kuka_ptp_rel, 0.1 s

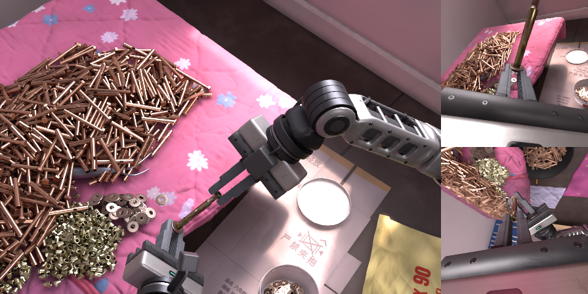R joints 52 40 -36 109 79 -78 137, 490 -102 270, 32 63 -71, -93 7 -36, 10. L joints 33 22 -44 105 39 -43 -37, 525 -28 188, 60 -71 -36, -74 -33 -59, 12. Torso joints 26. Camera 238 197 972, 37 -42 -83, -72 -69 3

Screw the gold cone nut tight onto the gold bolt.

R: PTP_REL {A1 0.13, A2 -0.06, A3 0.02, A4 -0.11, A5 0.08, A6 -0.27, A7 1.28}
R: GRIP(0.0)
L: GRIP(0.0)
